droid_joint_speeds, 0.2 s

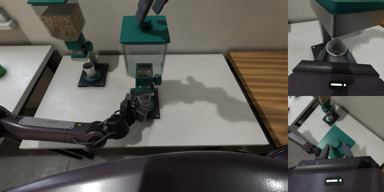R joints 153 40 -99 113 -73 37 -43, 421 -65 456, 39 30 -87, 61 -79 0, 43. L joints 65 36 -119 123 34 -49 -121, 432 -56 73, 72 -54 -44, -60 -80 0, 55. Torso joints 670. Base. Camera 124 -10 588, 53 -8 -84, -14 -99 0

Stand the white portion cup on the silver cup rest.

[0.00, 0.00, 0.00, 0.00, 0.00, 0.00, 0.00, 0.61, 0.00, 0.00, 0.01, -0.01, -0.01, 0.01, 0.01, 0.33, 0.000, 0.000, 0.000, 0.00]
